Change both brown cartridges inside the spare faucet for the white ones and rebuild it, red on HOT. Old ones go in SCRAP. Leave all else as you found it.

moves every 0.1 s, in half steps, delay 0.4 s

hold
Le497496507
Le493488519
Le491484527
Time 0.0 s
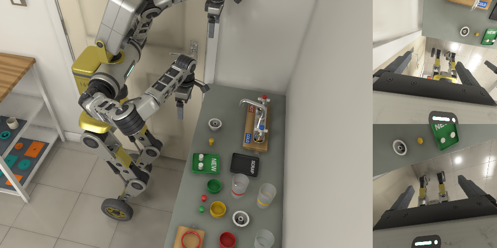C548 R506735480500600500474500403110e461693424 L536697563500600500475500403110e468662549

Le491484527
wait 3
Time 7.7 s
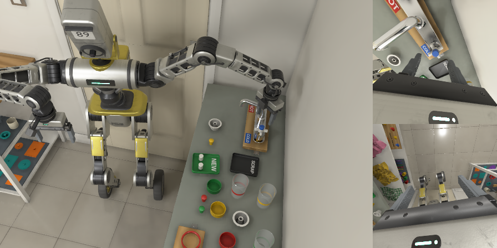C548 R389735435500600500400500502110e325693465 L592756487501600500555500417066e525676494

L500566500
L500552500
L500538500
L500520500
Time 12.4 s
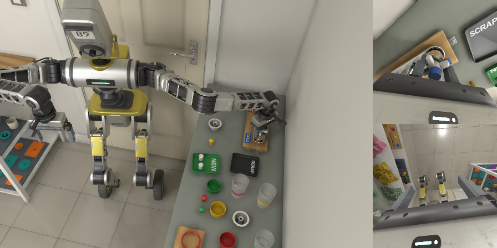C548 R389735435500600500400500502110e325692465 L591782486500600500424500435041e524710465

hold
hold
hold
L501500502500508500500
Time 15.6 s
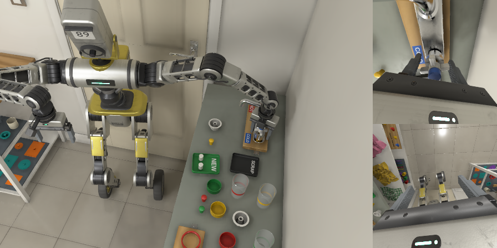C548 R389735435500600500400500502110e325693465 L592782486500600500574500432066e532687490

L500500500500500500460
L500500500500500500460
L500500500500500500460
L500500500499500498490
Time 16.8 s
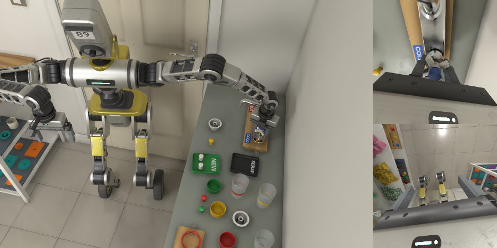C548 R389735435500600500400500502110e325693465 L591782486500600500598500481041e531689485

L502500499500396500500
L502500499500394500500
L502500499500394500500
L502500499500394500500
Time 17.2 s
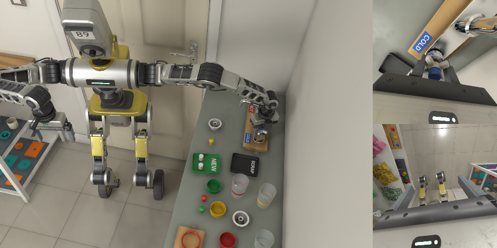C548 R389735435500600500400500502110e325693465 L591782486500600500582500557041e529693479

L502500499500394500500
L503500501500394500500
L503500501500394500500
L503500501500394500500
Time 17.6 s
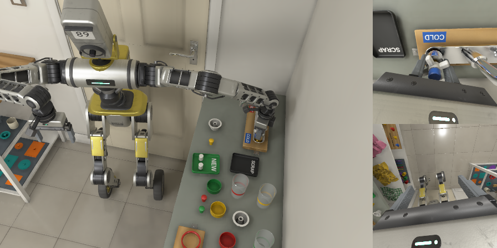C548 R389735435500600500400500502110e325693465 L591782486500600500525500597041e527697473

L503500501500396500500
L503502501500396500500
L503502501500394500500
L503502501500394500500
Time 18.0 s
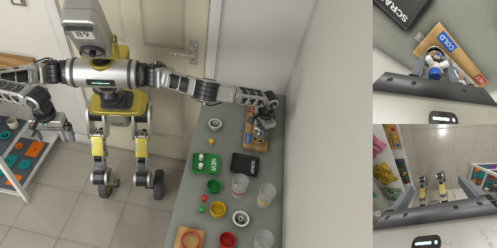C548 R389735435500600500400500502110e325693465 L591782486500600500440500580041e526702469

L501502502500394500500
L501502502500394500500
L501502502500394500500
L501502502500394500500
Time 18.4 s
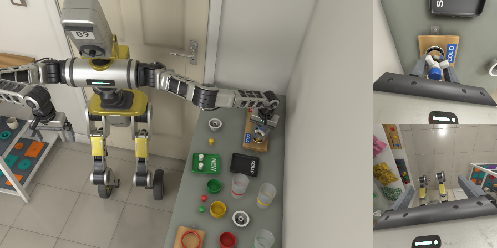C548 R389735435500600500400500502110e325693465 L591782486500600500401500513041e525707466

L501502502500418500500
L501502502500460500500
hold
hold
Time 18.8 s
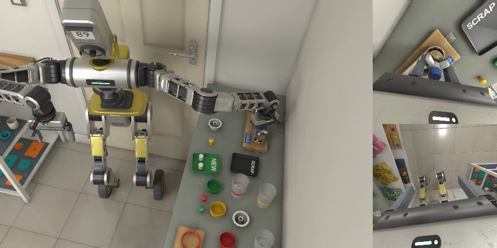C548 R389735435500600500400500502110e325693465 L591782486500600500421500439041e524711465

L500502500500500500525
hold
hold
L500500500
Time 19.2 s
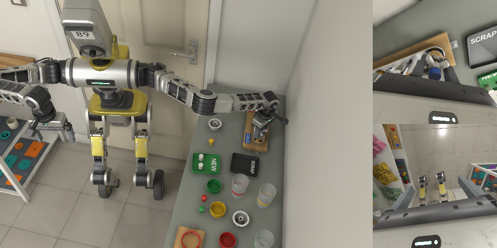C548 R389735435500600500400500502110e325693465 L591782486500600500427500431042e524712464

L500500500500508500500
L500500500500546500500
L500500500500584500500e503480508
L500500500500602500500
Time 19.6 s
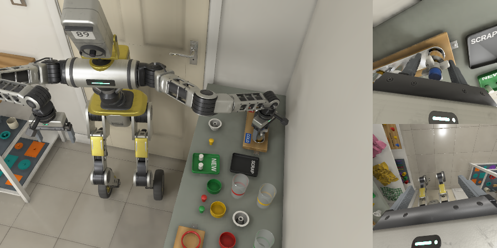C548 R389735435500600500400500502110e325693465 L592782486500600500427500431066e524712464

L500500500500606500500
L500500500501606502500
L500500500500604500500
L500500500500604500500
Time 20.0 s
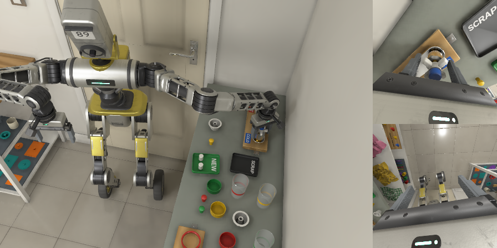C548 R389735435500600500400500502110e325692465 L592782486500600500401500488066e525708466

L500498500500606500500
L500500500500606500500
L500500500500606500500
L500500500500606500500
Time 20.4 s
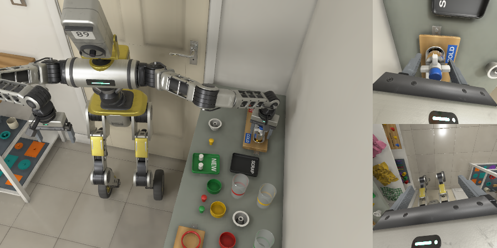C548 R389735435500600500400500502110e325693465 L591782486500600500422500563066e525705468

L500500500500606500500
L500500500500604500500e507474522
L500500500500604500500
L500500500500606500500
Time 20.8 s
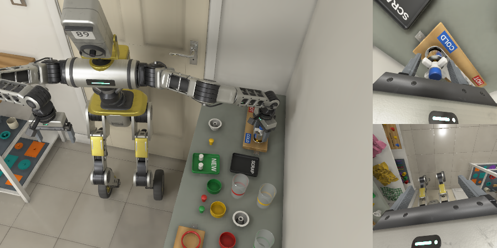C548 R389735435500600500400500502110e325693465 L592782486500600500481500598066e526701470

L500500500500606500500
L500500500500606500500
L500500500500604500500
L500500500500604500500
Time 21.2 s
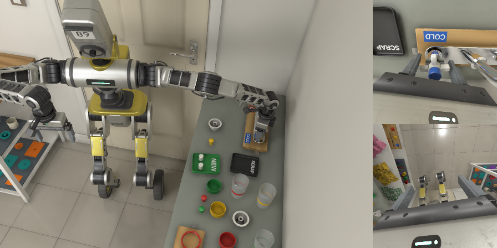C548 R389735435500600500400500502110e325693465 L591783486500600500566500575066e528696475

L500500500500606500500
L500500500500606500500
L500500500500604500500
L500500500500604500500
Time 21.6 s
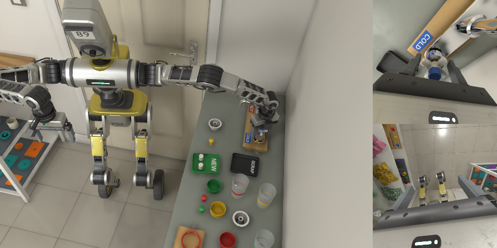C548 R389735435500600500400500502110e325693465 L592783486500600500600500505066e529691480

L498500501501598502500
L500500500500562500500
hold
hold
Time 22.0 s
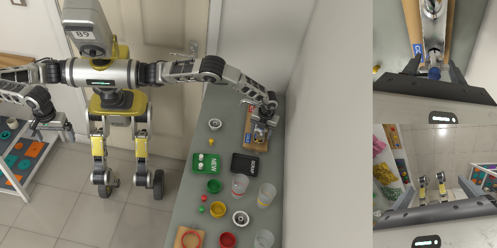C548 R389735435500600500400500502110e325693465 L592783486500600500580500440066e531688487

hold
L500500500501500502460
L500500500500500500460
L500500500500500500460
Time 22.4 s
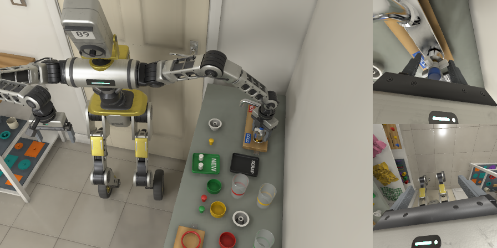C548 R389735435500600500400500502110e325693465 L592783486500600500560500420066e532687490

L502500499500500500490
L502500499500476500490
L500500500500432500490
L500500500500404500500
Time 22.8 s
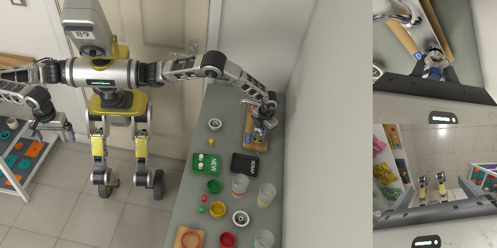C548 R389735435500600500400500502110e325693465 L591783486500600500560500420041e532687490

L502500499500396500500
L502500499500394500500
L502500499500394500500
L502500499500394500500
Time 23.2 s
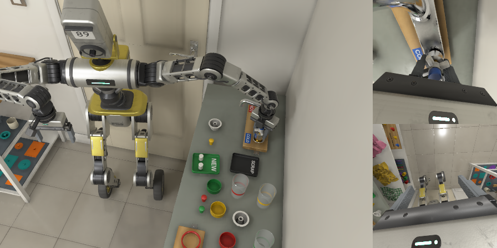C548 R389735435500600500400500502110e325692465 L591782486500600500588500453041e531688486

L502500499500394500500
L502500499500396500500
L502500499500396500500
L502500499502394499500
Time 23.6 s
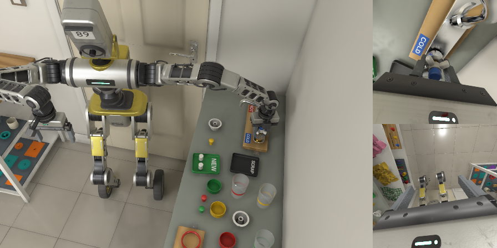C548 R389735435500600500400500502110e325692465 L591782486500600500592500540041e529692479

L502500499502394499500
L502500499500394500500
L503500501500394500500
L503500501502394499500
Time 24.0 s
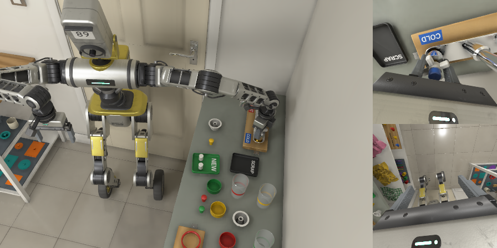C548 R389735435500600500400500502110e325692465 L591782486500600500535500594041e527697474

L502500499502394499500
L502500499500394500500
L503500501500396500500
L503500501500396500500
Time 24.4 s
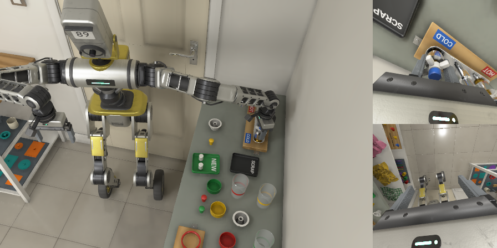C548 R389735435500600500400500502110e325693465 L591782486500600500457500590041e526702470

L503502501500394500500
L502502499500394500500
L500502500500394500500
L500502500500394500500
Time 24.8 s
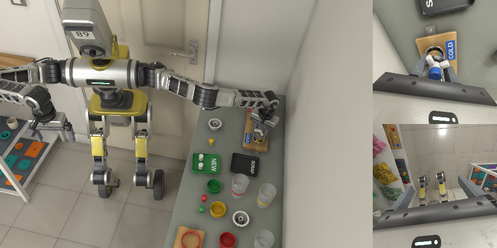C548 R389735435500600500400500502110e325693465 L591782486500600500409500541041e525706467

L501502502500394500500
L501502502500418500500
L500502500500460500500
hold
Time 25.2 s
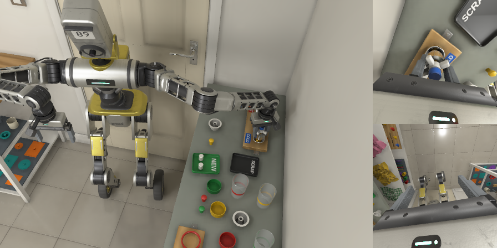C548 R389735435500600500400500502110e325692465 L591782486500600500407500463041e524710465

hold
L500502500500500500525
hold
hold
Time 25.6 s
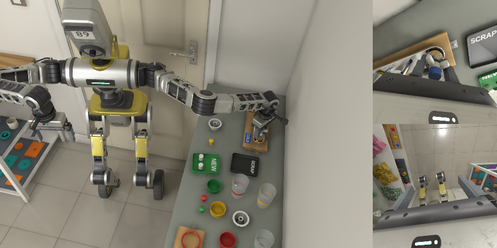C548 R389735435500600500400500502110e325693465 L591782486500600500427500431041e524712464

hold
L501500502500508500500
L501500502500546500500
L500500500500584500500e503480508
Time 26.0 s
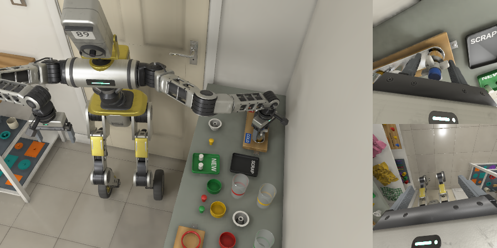C548 R389735435500600500400500502110e325693465 L591782486500600500427500431066e524712464

L499500498500602500500
L500500500500606500500
L500500500501606502500
L500500500500604500500
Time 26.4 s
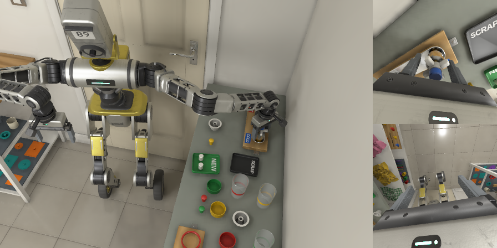C548 R389735435500600500400500502110e325692465 L591783486500600500405500468066e525710465

L500500500500604500500
L500500500500606500500
L502498499500606500500
L500498500500606500500
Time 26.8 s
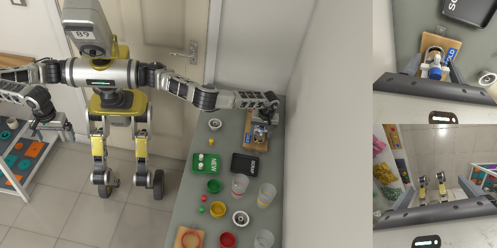C548 R389735435500600500400500502110e325692465 L592783486500600500407500537066e525706467

L500500500500606500500
L500500500500606500500
L500500500499606498500e506474520
L500500500500604500500
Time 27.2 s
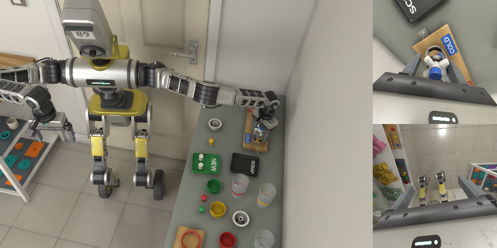C548 R389735435500600500400500502110e325692465 L592782486500600500462500593066e526702469

L500500500500604500500
L500500500500606500500
L498500501500606500500
L500500500500604500500
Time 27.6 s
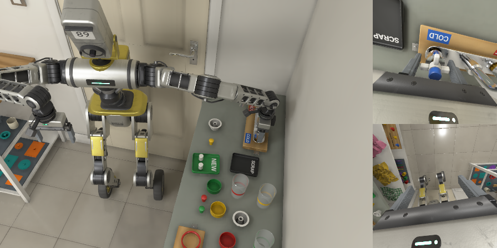C548 R389735435500600500400500502110e325693465 L592782486500600500540500592066e527698473

L500500500500604500500
L500500500500606500500
L500500500500606500500
L500500500500604500500
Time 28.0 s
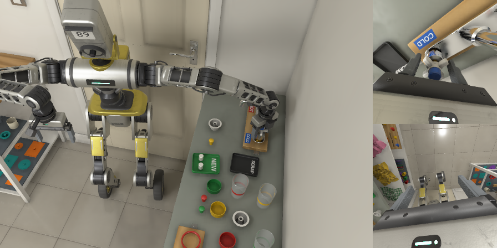C548 R389735435500600500400500502110e325693465 L592782486500600500597500525066e528693478

L500500500500604500500
L500500500500598500500
L500500500500562500500
L500500500
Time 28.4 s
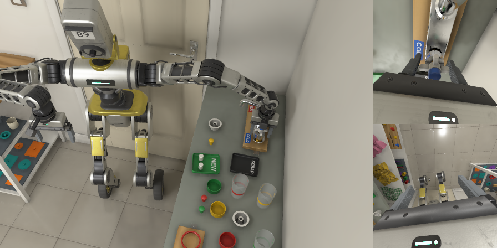C548 R389735435500600500400500502110e325693465 L592782486500600500585500448066e530689484

hold
hold
L500500500500500500460
L500500500500500500460
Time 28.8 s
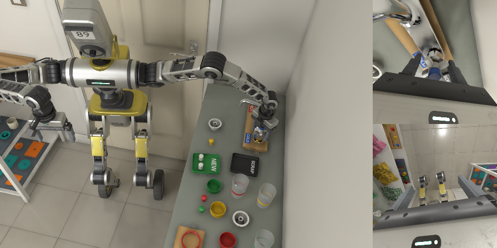C548 R389735435500600500400500502110e325693465 L592782486500600500560500420066e532687489

L500500500500500500460
L500500500500500500490
L500498500500500500490
L500494500500500500490
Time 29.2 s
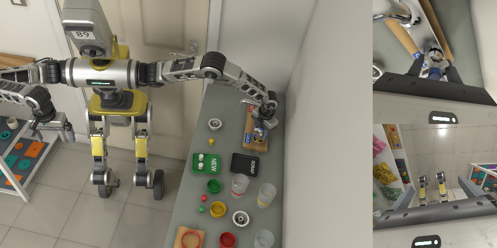C548 R389735435500600500400500502110e325693465 L591782486500600500560500420041e532687489

L500490500500492500500
L500490500500454500500
L500490500500416500500
L500490500500398500500
L502490499500396500500
L502490499500396500500
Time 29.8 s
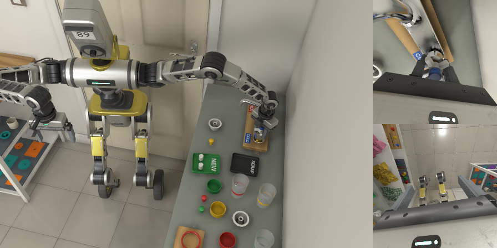C548 R389735435500600500400500502110e325693465 L591782486500600500577500437041e531687487

L502490499500394500500
L502490499500394500500
L502490499500394500500
L502490499500394500500
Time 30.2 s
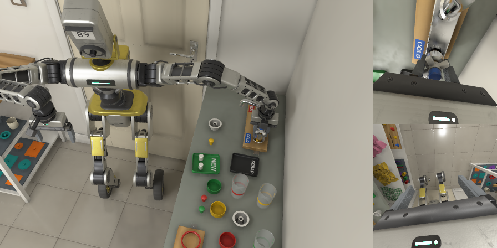C548 R389735435500600500400500502110e325693465 L591782486500600500600500501041e529691481

L502490499500396500500
L502490499500396500500
L502490499500394500500
L502490499500394500500
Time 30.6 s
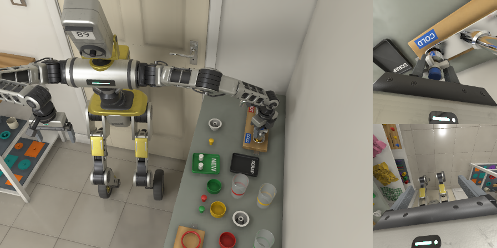C548 R389735435500600500400500502110e325693465 L591782486500600500568500573041e527696475

L503490501500394500500
L503492501500394500500
L503492501500394500500
L503492501502396499500
